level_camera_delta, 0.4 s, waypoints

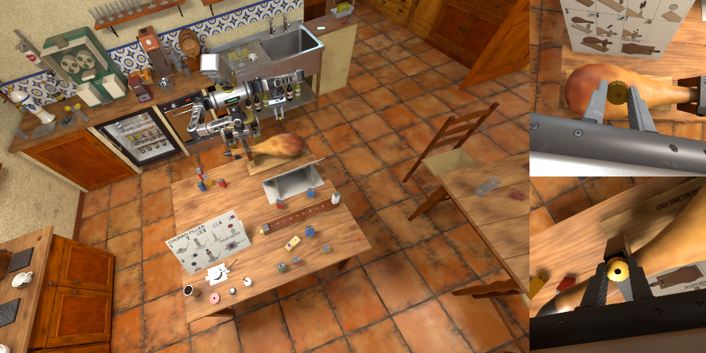R -311 1150 1053, 0 100 0, 98 0 17, 27. L -45 1009 1103, 9 87 -49, -98 0 -19, 27. Base. Camera 1421, -12 83 54, 99 14 0

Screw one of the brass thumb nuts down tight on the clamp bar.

R500500500500605500473 L500500500500500499473 B500500500
